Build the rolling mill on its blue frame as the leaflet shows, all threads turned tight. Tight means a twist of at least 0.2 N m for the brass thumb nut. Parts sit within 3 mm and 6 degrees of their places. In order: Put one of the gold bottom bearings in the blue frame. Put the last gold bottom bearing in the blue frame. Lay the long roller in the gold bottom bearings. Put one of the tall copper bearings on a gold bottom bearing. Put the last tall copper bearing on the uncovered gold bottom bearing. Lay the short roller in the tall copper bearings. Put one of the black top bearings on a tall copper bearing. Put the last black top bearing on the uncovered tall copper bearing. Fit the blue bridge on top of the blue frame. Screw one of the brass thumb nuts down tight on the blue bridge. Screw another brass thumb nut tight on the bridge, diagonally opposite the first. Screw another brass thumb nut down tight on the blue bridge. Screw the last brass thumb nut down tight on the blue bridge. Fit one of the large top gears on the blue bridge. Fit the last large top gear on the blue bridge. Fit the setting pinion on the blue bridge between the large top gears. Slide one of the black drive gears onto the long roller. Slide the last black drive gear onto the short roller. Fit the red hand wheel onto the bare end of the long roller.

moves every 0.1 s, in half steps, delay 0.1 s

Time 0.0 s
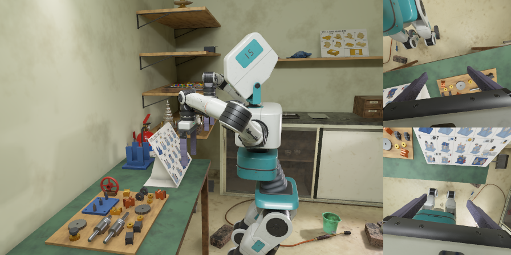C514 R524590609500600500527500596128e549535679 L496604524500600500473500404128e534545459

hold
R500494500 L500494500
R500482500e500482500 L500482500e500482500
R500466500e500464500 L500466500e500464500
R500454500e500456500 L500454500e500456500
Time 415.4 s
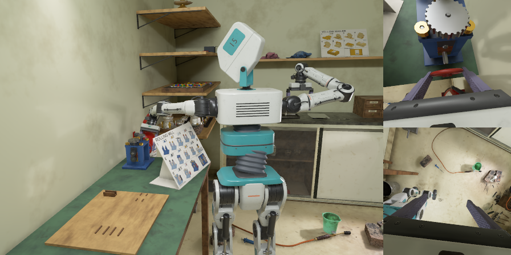C514 R671583678500600500600500505128e710549623 L417650700478589460403484519096e456571658

L498498489497498499500
L498498489
L500500488498498501500
L497498488
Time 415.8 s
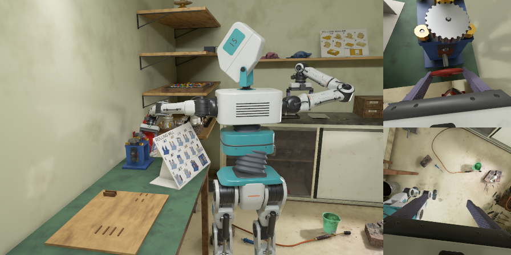C514 R671583678500600500600500505128e710549623 L416650698478588459403485518096e455571656

L498498489
L498498489
L498498489
L500498488
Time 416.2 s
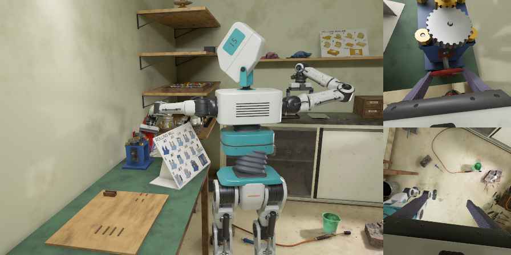C514 R671583678500600500600500505128e710549623 L416650695478588459403484518096e452571654

L500498488
L498498489
L498498489
L500498488
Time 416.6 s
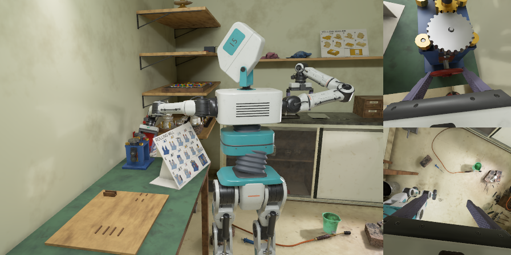C514 R671583678500600500600500505128e710549623 L415650693478588459403484518096e450570651

L500498488
L498498489
L499498487
L499498487
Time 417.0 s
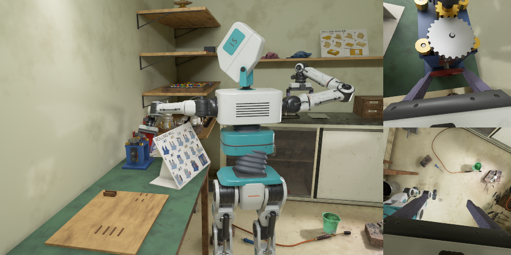C514 R671583678500600500600500505128e710549623 L415650690478588459403484518096e448570648

L498498489
L498498489
L500498493
hold
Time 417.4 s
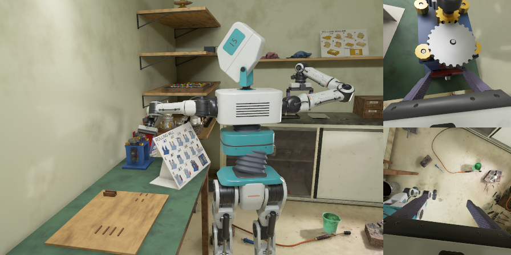C514 R671583678500600500600500505128e710549623 L415650688478588459403484518096e447569646

hold
L500500500500500500516
hold
hold
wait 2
